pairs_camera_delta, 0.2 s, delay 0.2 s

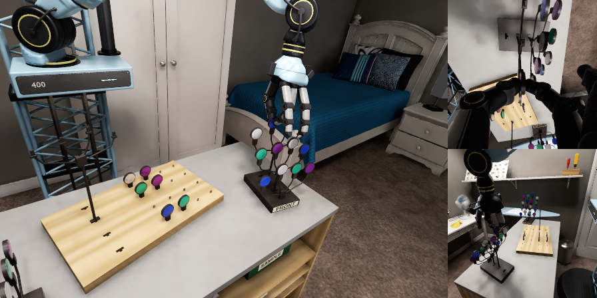R 152 -93 767, -18 91 37, 45 42 -79, 0, tips 0 -12 175, 30 94 176, 0 10 177, -30 99 175. Base. Camera 573, 9 -86 -51

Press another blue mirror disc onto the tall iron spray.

position x=+1 y=-3 z=-2 thumb thumb_x=+0 thumb_y=+25 thumb_z=-14 index index_x=+0 index_y=+0 index_z=+0 middle middle_x=+0 middle_y=-41 middle_z=-26 ring ring_x=+0 ring_y=+0 ring_z=+0 | base forward=+0 left=+0 turn_left=+0.0
